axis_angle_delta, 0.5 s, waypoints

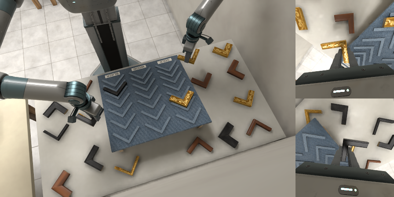R 584 -89 169, 6 0 -100, -61 -79 -4, 23. L 335 449 123, 6 1 -100, 81 -58 4, 23. Base. Camera 903 122 1086, -36 6 -93, 20 98 -2

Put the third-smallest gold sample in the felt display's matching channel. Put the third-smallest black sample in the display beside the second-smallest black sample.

right position: -8.7 9.8 -1.3; rotation: 0.16 -0.94 -0.32 6.1; gripper: 0.0
left position: 7.6 -8.7 1.0; rotation: 0.13 -0.88 -0.46 7.2; gripper: 0.0
